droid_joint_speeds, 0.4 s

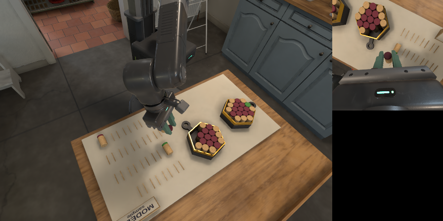R joints 54 44 68 22 66 105, 420 -461 127, 32 15 -93, 22 -97 -8, 23. Torso joints 472. Base. Camera 565 -695 632, -32 45 -83, 77 63 4

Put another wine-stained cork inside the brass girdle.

[0.04, -0.05, 0.12, 0.67, -0.10, -0.73, 1.00, 0.000, 0.000, 0.000, 0.000]
